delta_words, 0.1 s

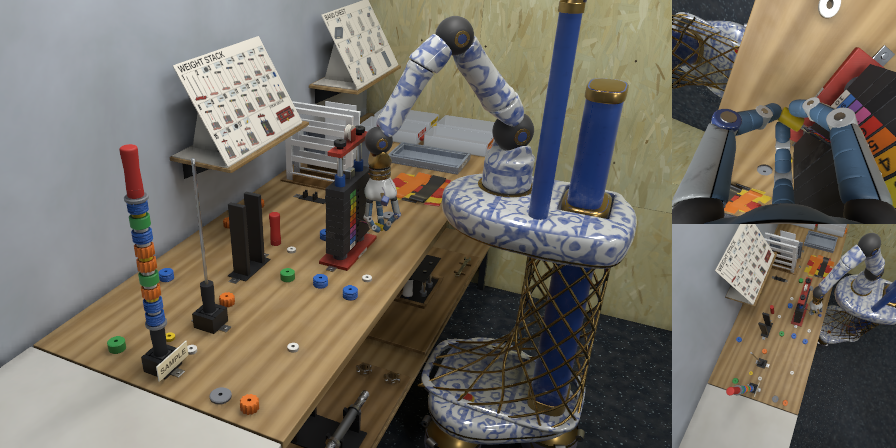R 128 848 1610, 6 100 -3, -90 7 43, 13, tips 0 -12 145, 14 6 146, -14 7 146. Base. Camera 955, 0 46 89, 100 0 0

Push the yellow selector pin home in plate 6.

R left 5 up 3 away 2 tipaway 1 tipleft 2 close 13t500502499i487498494m512498495 B500500500
